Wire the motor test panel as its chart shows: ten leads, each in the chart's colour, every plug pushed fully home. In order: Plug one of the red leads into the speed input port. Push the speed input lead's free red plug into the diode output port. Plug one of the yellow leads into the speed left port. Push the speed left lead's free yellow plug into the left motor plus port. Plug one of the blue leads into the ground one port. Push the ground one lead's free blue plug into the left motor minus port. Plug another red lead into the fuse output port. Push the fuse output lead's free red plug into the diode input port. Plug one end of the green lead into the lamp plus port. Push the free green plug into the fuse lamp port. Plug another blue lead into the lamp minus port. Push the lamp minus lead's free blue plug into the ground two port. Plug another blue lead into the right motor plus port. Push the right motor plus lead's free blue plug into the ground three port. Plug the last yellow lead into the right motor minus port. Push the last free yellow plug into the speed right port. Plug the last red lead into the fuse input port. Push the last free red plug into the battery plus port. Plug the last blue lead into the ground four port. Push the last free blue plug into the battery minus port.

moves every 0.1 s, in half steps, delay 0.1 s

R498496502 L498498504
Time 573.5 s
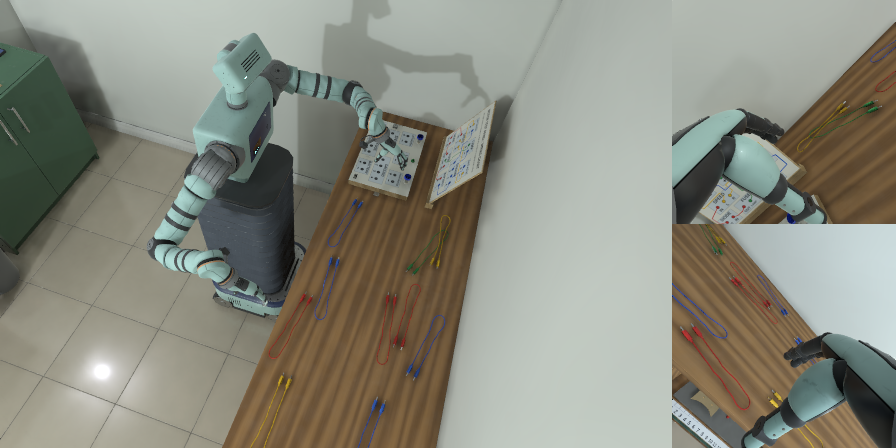C555 R459833409500600500596500471081t513490603i518589604m503590605e385827449 L573812534500600500404500529080t513510603i518411604m503410605e540796609

Lm500501500
Li498500500m500516499
L500496502i496500500m500537488
Li496500500m501547468
Li497500500m502536463
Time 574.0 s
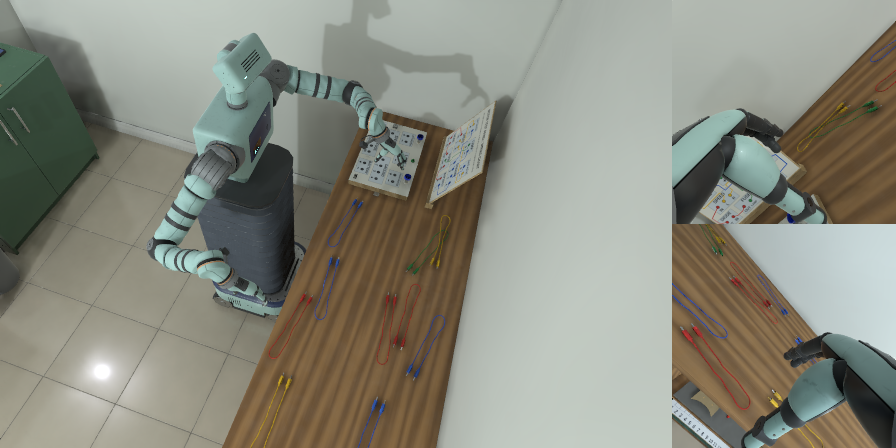C555 R459833409500600500596500471081t513490603i518589604m503590605e385827448 L574812534500600500404500529073t513510603i515411604m503438599e540796609

Lm501516473
Lm501504488
Lm500502494
Lm500500496
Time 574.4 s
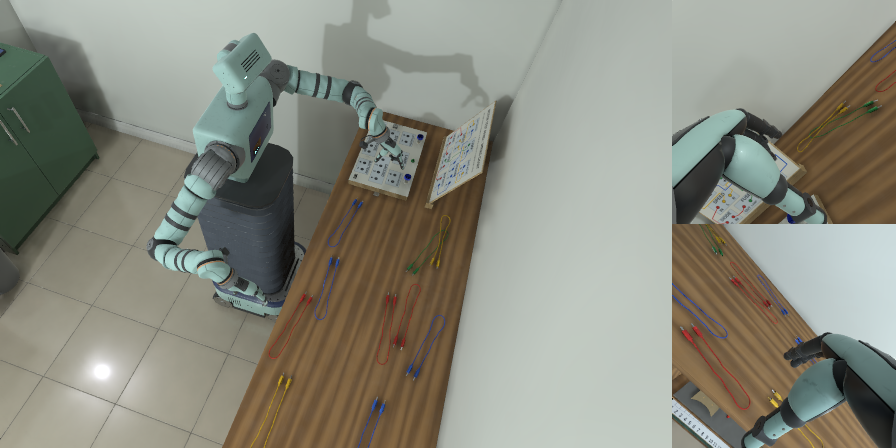C555 R459833409500600500596500471081t513490603i518589604m503590605e385827448 L574812534500600500404500529061t513510603i513411604m505463566e540796609

R496492500 Lm500500497
R483470488496504502500
R469434470491508505500e467432470
R466398462487506507500e456390457
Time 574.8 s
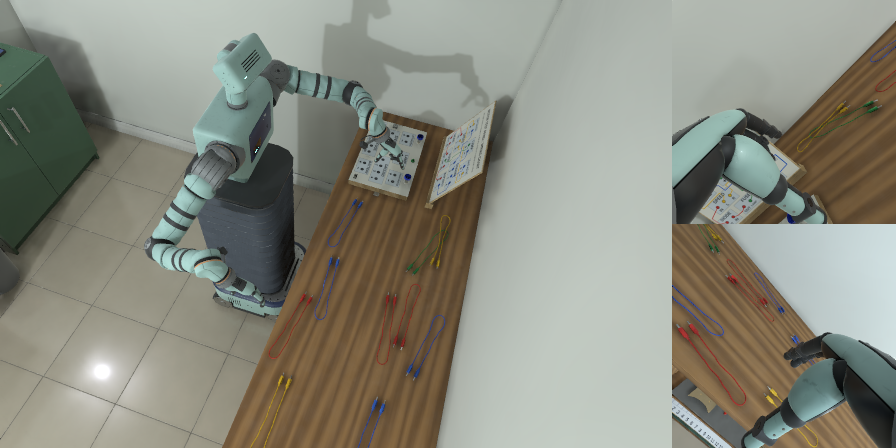C555 R456829407499600498595501469081t513490603i518589604m503590605e383825447 L574812534500600500404500529061t513511603i513411604m505463563e540796609

R479372468485504506500e463370454
R504366484485500504500e483368456
R524382501490494503500e500382464
R531414511494494501500e509412475
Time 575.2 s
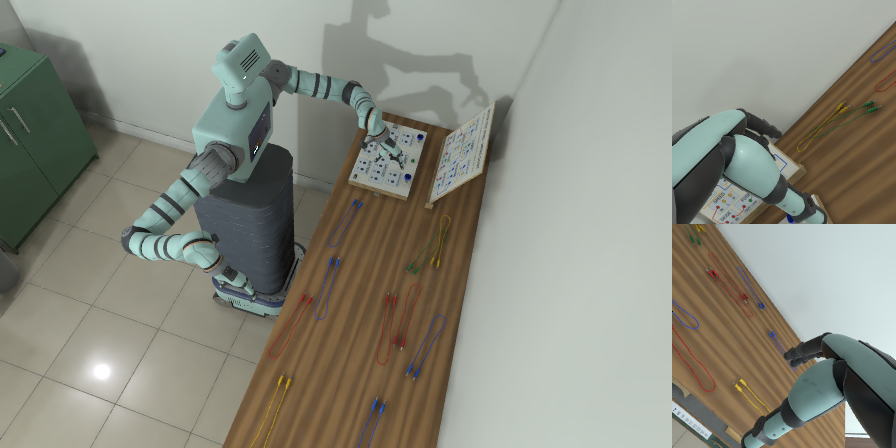C555 R454802400495599488595501467081t513490603i518589604m503590605e376798437 L573812534500600500404500529061t513511603i513411604m505463563e540796609

R521456510496496500500e509458487
R508484505e502486496
Re498496502
R496496504500500500500
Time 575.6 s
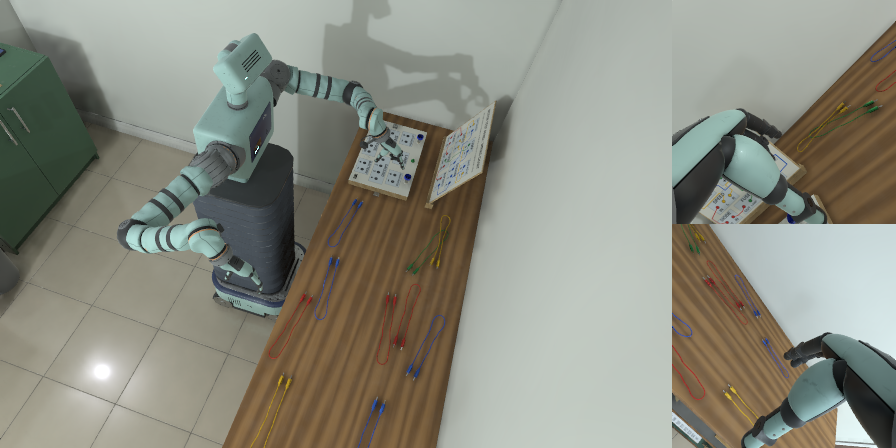C555 R458794401495599486595501470081t513490603i518589604m503590605e378785434 L574812534500600500404500529061t513511603i513411604m505463563e540796609

hold
L501500506
L516508520495496508500
L541522547484490520500e494512540
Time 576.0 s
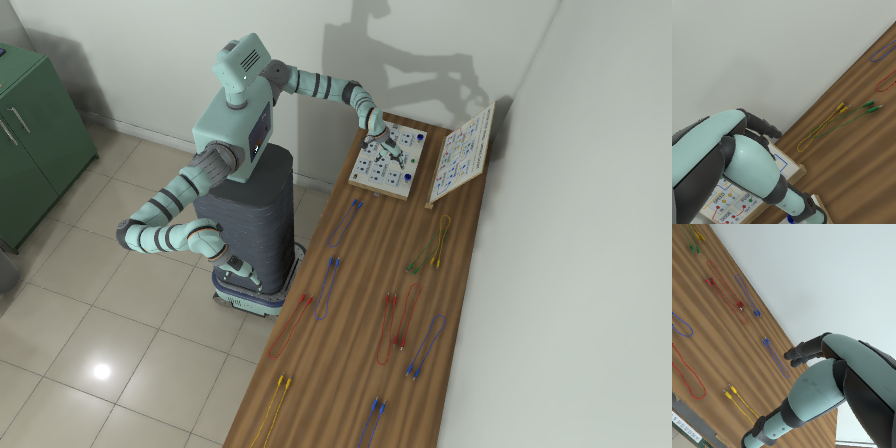C555 R458794402495599486595501470081t513490603i518589604m503590605e378785434 L574812534499600500404499529061t513511603i513411604m505463563e540797609

L572532580470484531500e489514567
L601536622458476534500e478518590
L623530664447466524500e466518607
L633516702441456508500e455512614
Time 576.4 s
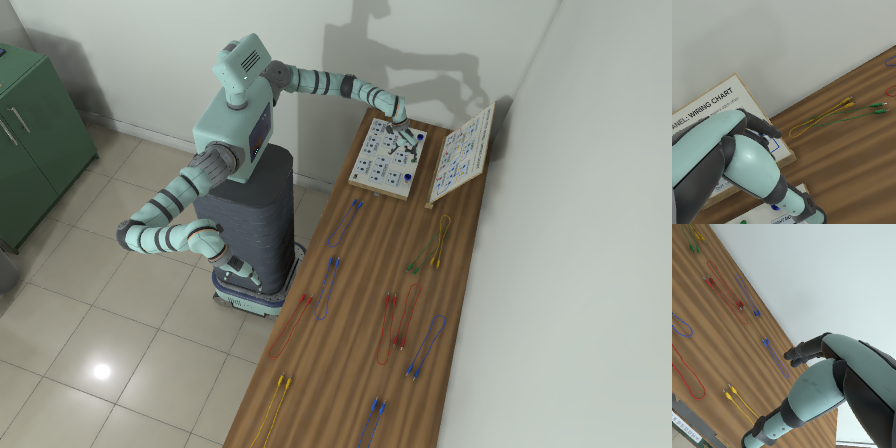C555 R458794401495599486595501470081t513490603i518589604m503590605e378785434 L592820554478594473403483516061t513511603i513411604m505463563e537800623

L625496731443450490500e448504609
L604478739454450477500e445496595
L575470717471454473500e451490575
L545474662485464476500e466492551
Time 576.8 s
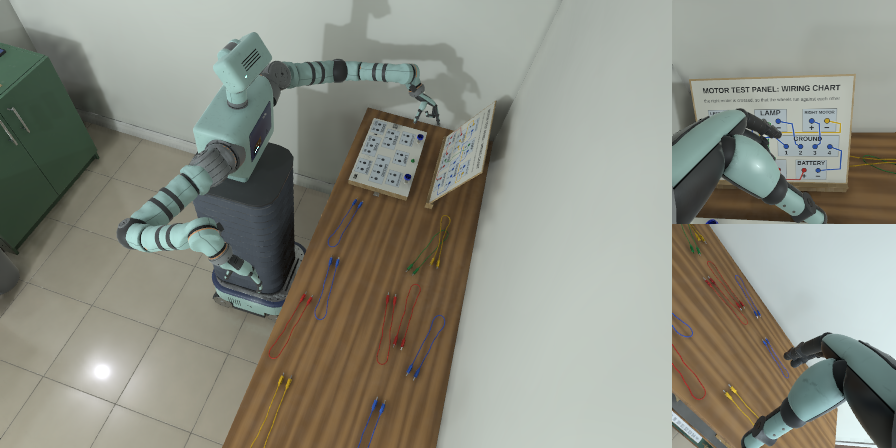C555 R458793402495599486595501470081t513490603i518589604m503590605e377785434 L618818603502576435401492487061t513511603i513411604m505463563e526800646

L521482587494480485500e479494528
L505492529499492494500e491500511
Le496502504
L500496498
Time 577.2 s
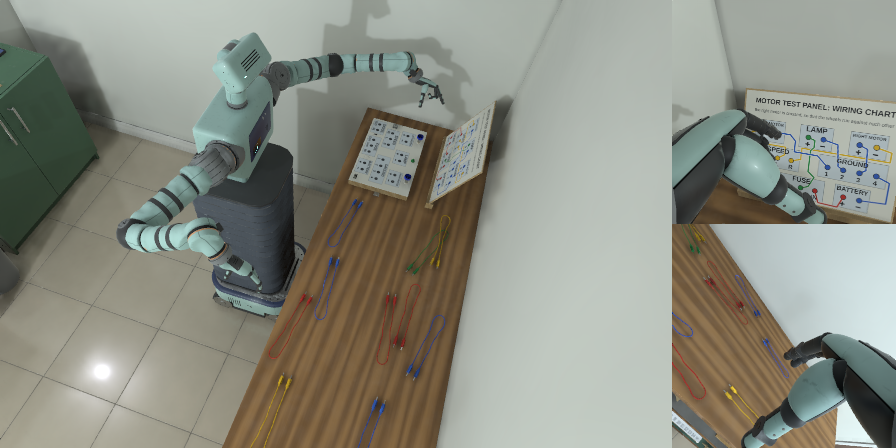C555 R458793402495599486595501470081t513490603i518589604m503590605e378785434 L623815620518572433403499474061t513511603i513411604m505463563e521799653

hold
R498498502 L498500502
R498504502e500506500 L498506502e500510502
R498514502e498512502 L498514500e500520502
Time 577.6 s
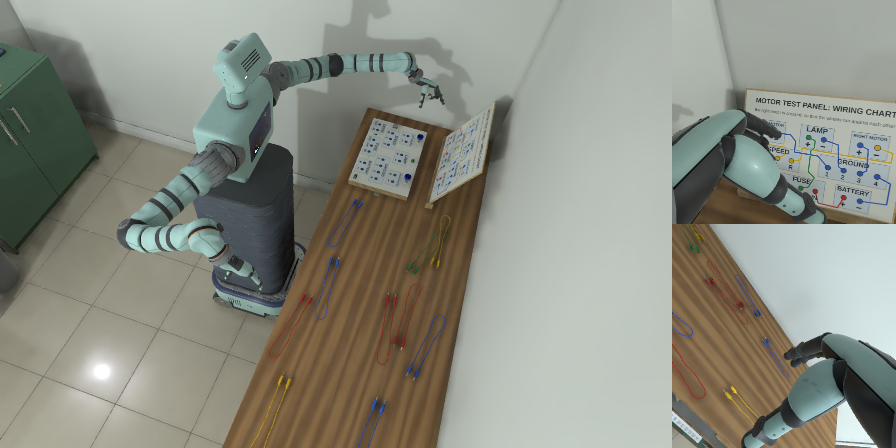C555 R458794402495599486595501470081t513490603i518589604m503590605e378785434 L623815620518572433403500474061t513511603i513411604m505463563e521799653

R498524500e498522504 L498524500e500532502
R500532500e500528504 L500532500e502538502
R500540500e500536504 L500542500e502546504
R498548500e500542504 L498548500e501550506
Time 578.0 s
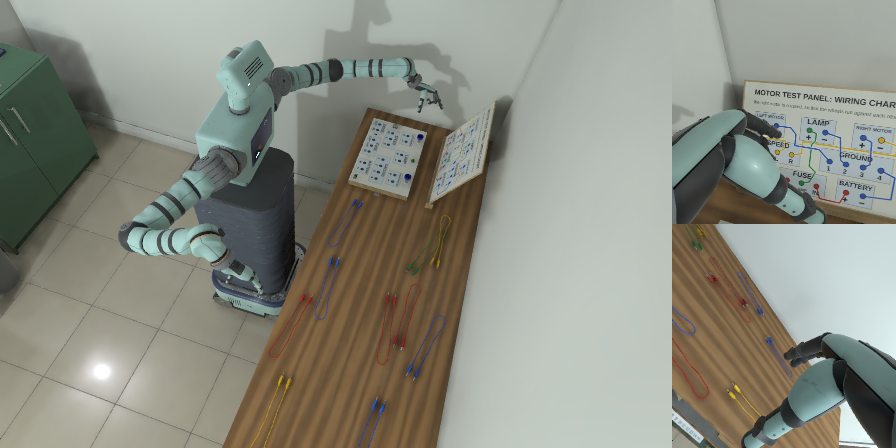C555 R458801402495599486595501470081t513490603i518589604m503590605e377790435 L623823620518572433403500474061t513511603i513411604m505463563e522805654

R498550500e499544506 L498550500e500550504
R498540502e502536504 L498540502e502542504
R498532502500500502500e502532502 L498532502e501536506
R498534500e504534502 L498532500e503538506
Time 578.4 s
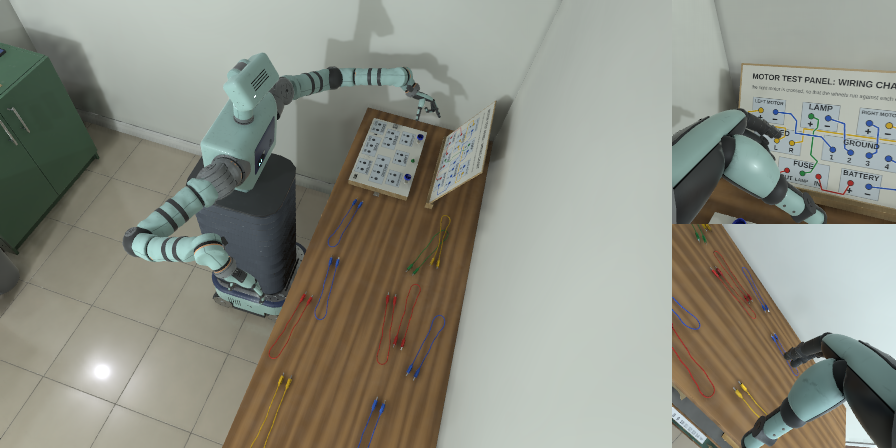C555 R458812402494599486595501470081t513490603i518589604m503590605e377799436 L624834620518572433403500474061t513511603i513411604m505463563e522816655

R498536500e502538504 L498536500e503542506
R498540502e501538506 L498540502e503542506
R498536502e501536506 L500536502e503538506
R498532500e504536504 L498534500e503538506
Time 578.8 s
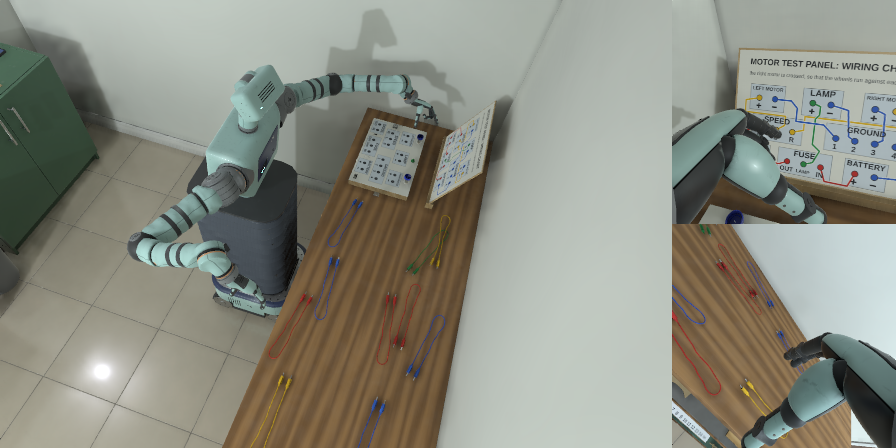C555 R459821402494599486595502470081t513490603i518589604m503590605e378807437 L624843620518572433403499474061t513511603i513411604m505463563e522825656

R498534500e504536504 L498534502e503538506
R498534500e503534506 L498532502e503536506
R498538502e501534506 L498536500500500502500e503536506
R498536502e503534506 L498536500e503536506
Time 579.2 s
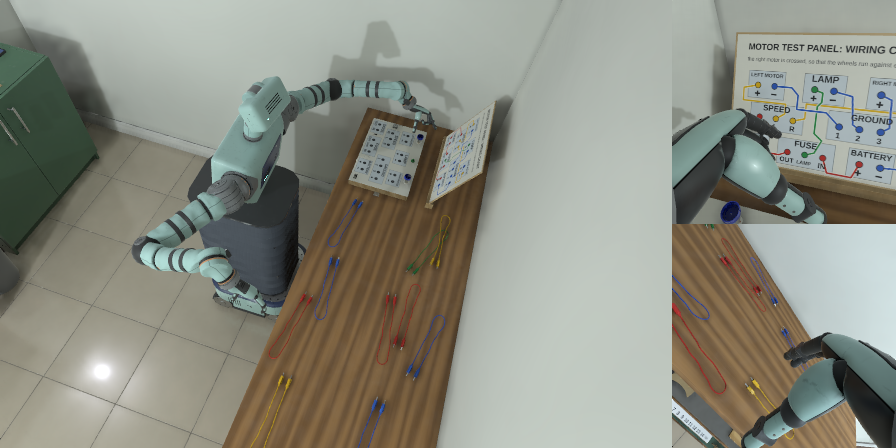C555 R459829401494599486595502470081t513490603i518589604m503590605e378815438 L624851620518572433403499474061t513511603i513411604m505463563e522834658

R498532500e505534507 L498532500e503536508
R498538500e505536509 L498536502e501540508
R498540502e503538508 L498538502e501540508
R498536502e505534509 L498534500e501536508
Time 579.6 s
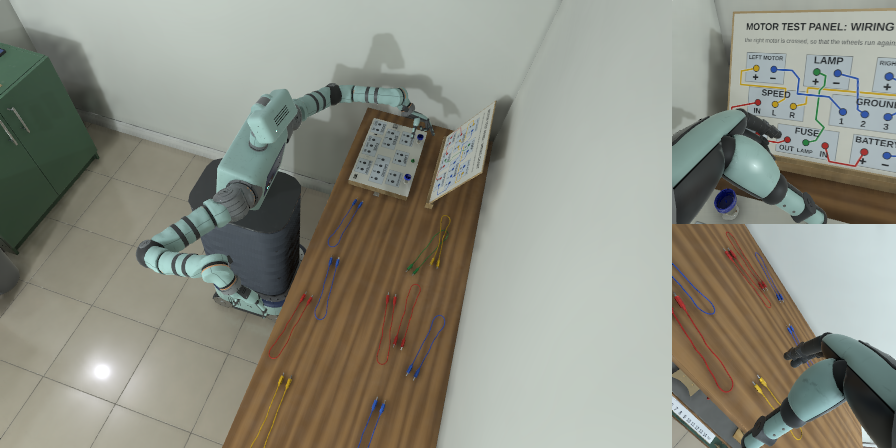C555 R459838402494599486595502470081t513490603i518589604m503590605e379823440 L624861620517572433404499474061t513511603i513411604m505463563e523842660

R496536500e505532509 L498534500e503536508
R498536500e505534511 L498534502e501536508
R498534502e505532511 L498534502e501534510
R496534502e504532515 L498532500500500498500e501532510
